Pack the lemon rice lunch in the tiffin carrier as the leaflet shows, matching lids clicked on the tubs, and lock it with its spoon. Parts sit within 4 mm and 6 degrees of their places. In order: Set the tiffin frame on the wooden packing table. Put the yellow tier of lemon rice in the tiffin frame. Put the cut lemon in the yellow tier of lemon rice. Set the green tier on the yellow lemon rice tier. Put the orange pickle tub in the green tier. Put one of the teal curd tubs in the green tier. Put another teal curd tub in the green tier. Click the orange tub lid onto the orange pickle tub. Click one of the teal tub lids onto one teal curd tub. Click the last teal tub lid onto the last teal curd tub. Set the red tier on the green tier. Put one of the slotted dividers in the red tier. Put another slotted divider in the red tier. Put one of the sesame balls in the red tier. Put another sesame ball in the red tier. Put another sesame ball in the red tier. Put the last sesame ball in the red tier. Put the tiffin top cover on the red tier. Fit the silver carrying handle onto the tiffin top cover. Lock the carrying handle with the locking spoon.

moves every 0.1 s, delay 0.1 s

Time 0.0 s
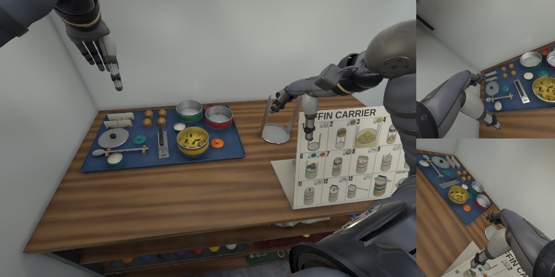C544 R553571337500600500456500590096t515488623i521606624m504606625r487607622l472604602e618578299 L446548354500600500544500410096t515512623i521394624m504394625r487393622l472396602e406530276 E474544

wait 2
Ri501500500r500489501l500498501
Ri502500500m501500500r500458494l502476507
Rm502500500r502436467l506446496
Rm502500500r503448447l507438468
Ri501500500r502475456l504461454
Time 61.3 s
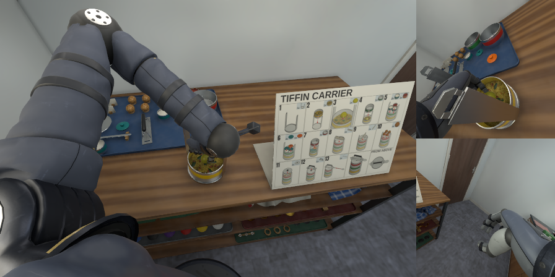C549 R640556197519594530585470543026t515526624i524567625m506567625r490540566l479539559e591590144 L500622336500600501545501411011t515471625i515433626m506456567r490458559l479459554e450535344 E530549

L500505500
hold
hold
hold
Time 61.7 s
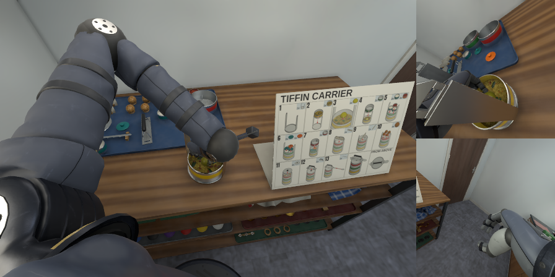C549 R640556197519594530585470543026t515526624i524567625m506567625r490540566l479539559e591590144 L500624336500600501545501411011t515471625i515434626m506456567r490458559l479459554e449538344 E530549

Lt500496499i500504499
Lt500501500i500501500
Lt500502500i500498500
Lt500503500i500497500
Lt500503500i500496500
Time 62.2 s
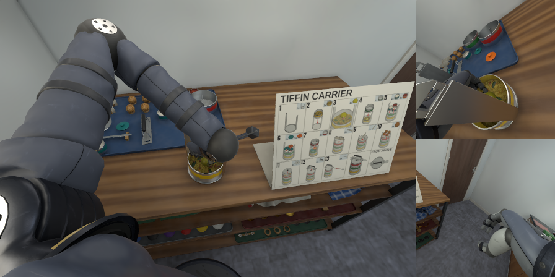C549 R640556197519594530585470543026t515526624i524567625m506567625r490540566l479539559e591590144 L500624336500600501545501411014t515473625i515432626m506456567r490458559l479459554e449537344 E530549

Lt500508500i500493500m500500502r500500502l500501501
Lm500501503r500502503l500500502
Lm500500506r500502504l500500503
Lm500500505l500500503
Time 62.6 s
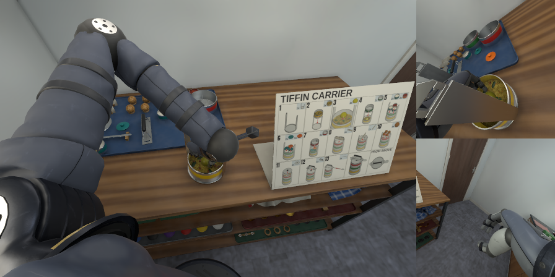C549 R640556197519594530585470543026t515526624i524567625m506567625r490540566l479539559e591590144 L500624336500600501545501411023t515479625i515426626m506457568r490459561l478460555e449537344 E530549

Lm500499504r500500502
Lr500500502l500500502
Lm500500501
Lr500500502
Ll501501501
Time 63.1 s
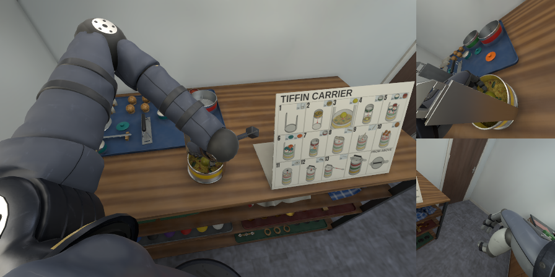C549 R640556197519594530585470543026t515526624i524567625m506567625r490540566l479539559e591590144 L500624336500600501545501411026t515482625i515425626m506457574r490460565l478460558e449537344 E530549

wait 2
L500492500
L500483500
L500473500
L500465499
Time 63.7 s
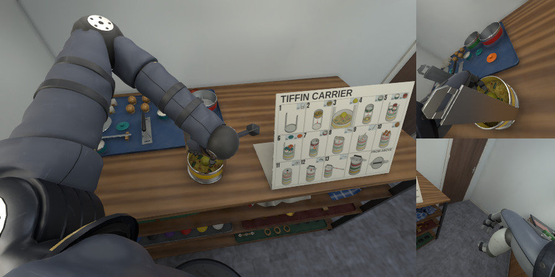C549 R640556197519594530585470543026t515526624i524567625m506567625r490540566l479539559e591590144 L500620337500600501545501411026t515482625i515425626m506457574r490460566l479461559e448536344 E530549

L500460500e487476492
L500458500e486475491
L500457500e486476490
L499459500e486479490
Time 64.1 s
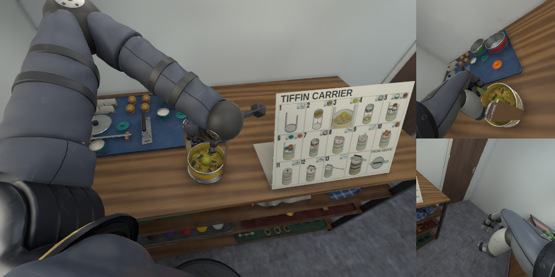C549 R640556197519594530585470543026t515526624i524567625m506567625r490540566l479539559e591590144 L500604337500600501545501411026t515482625i515425626m506457574r490460566l479461559e443526340 E530549

L497470506500501500500e484487492
L495482512500503500500
L496493510
hold
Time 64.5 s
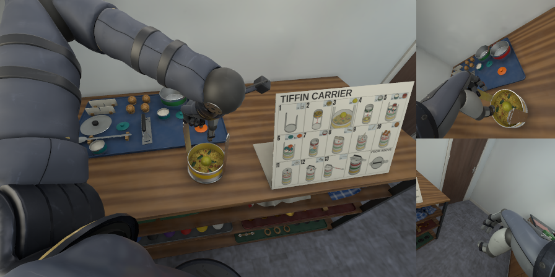C549 R640556197518594530585470543026t515526624i524567625m506567625r490540566l479539559e591590144 L499590339500600501543501410026t515482625i515425626m506457574r490460566l479461559e436521337 E530549

hold
hold
hold
hold
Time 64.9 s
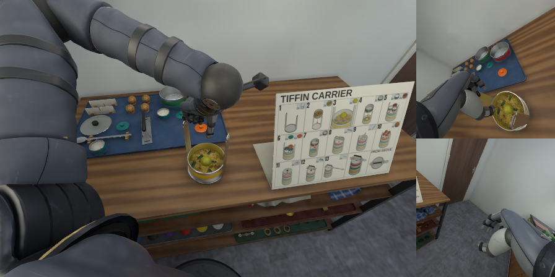C549 R640556197518594530585470543026t515526624i524567625m506567625r490540566l479539559e590590144 L499590340500600501542501409026t515482625i515425626m506457574r490460566l479461559e435521337 E530549

Lt500502500i500497500m500500501
Lt500514501i500483498m499498508r500499505l500501502
Lt499533497i502468494m498474534r499492526l501502514
Lt500545487i505454484m497435539r496455548l497481540
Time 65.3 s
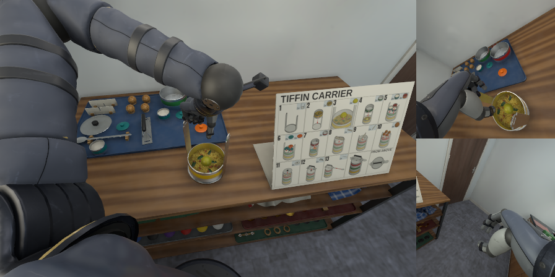C549 R640556197519594530585470543026t515526624i524567625m506567625r490540566l479539559e591590144 L499590340500600501542501409032t515485625i515420626m506456576r490460567l479461560e435521337 E530549

Lt499540482i506465486m499420524r496418535l492439539
Lt498525484i504477487m500440503r496424515l488416511
Lt501510491r502449492l493435489
Lt501504496m500489495r502481492l496466480
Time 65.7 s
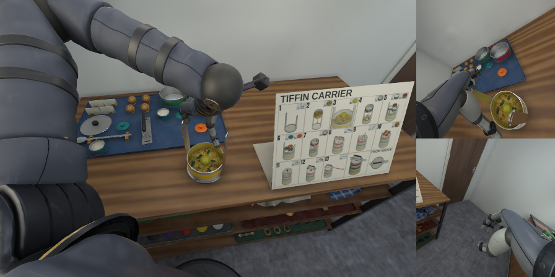C549 R640556197518594530585470543026t515526624i524567625m506567625r490540566l479539559e590590144 L499590340500600501542501409096t514533610i521375611m504381613r485391614l472410605e435521337 E530549

Lr502490494l501490489
Ll501495494
L500496501t500496504i500505504m500504504r501503503l502503503
L498491504500501500500r500504504
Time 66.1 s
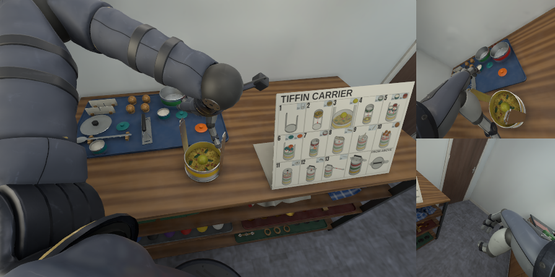C549 R640556197519594530585470543026t515526624i524567625m506567625r490540566l479539559e591590144 L499590340500600501542501409096t515536606i521371607m504370608r487370605l470377585e435521337 E530549

L494489513500503500500t500496504i500505504m500505504r500505504
L489490525500505500500t500499501i501500500m500501500r500502502
L484494536500508500500t500497501i500501501m500501500
L481498543500510500500t500499501i500499500m500499500
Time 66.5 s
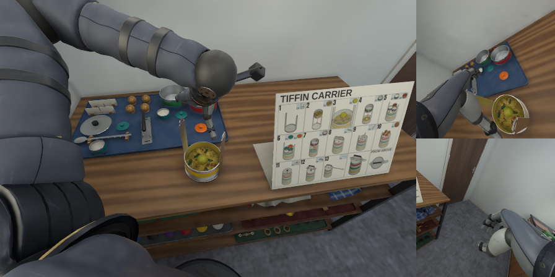C549 R640556197518594530585470543026t515526624i524567625m506567625r490540566l479539559e590590144 L496586346500600501539501408096t515532611i521376611m504375613r487375609l471380589e429522335 E530549

L480502547500510500500t500498501i500502501m500501501e466517490
L480506548500510500500t500498501i500502501e471516490
L480508547501511500500t500501499i500501500m500501500e475515490
L480509547501511500500t500498501i500501501
